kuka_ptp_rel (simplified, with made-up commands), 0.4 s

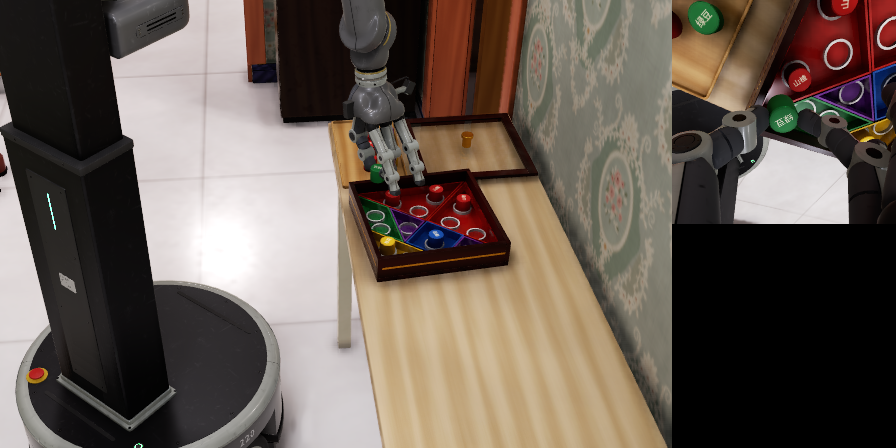R joints 38 57 -15 114 42 8 17, 329 -390 787, -4 -14 -99, -30 -94 15, 23, tips 0 -25 176, 30 95 177, 0 22 178, -30 96 176. Torso joints 871. Base. Camera -956 -1279 1814, 63 49 -60, 61 -79 0

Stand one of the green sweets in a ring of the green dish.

PTP_REL {A1 9.51, A2 1.37, A3 -0.76, A4 -2.89, A5 -1.11, A6 1.63, A7 -2.52}
GRIP(8.4)
